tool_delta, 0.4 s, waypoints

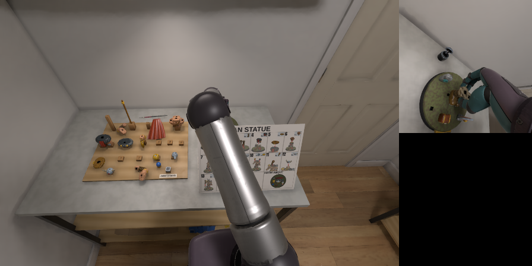R 112 660 713, 25 97 -5, 21 0 98, 24, tips 15 27 124, 24 66 125, 6 67 124, -10 43 56, -22 42 51. Base. Camera 759, 0 75 66, 100 0 0

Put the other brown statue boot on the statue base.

R500499507498506500485t503524492i498485495m500490496r500499500l501499500 B500500500
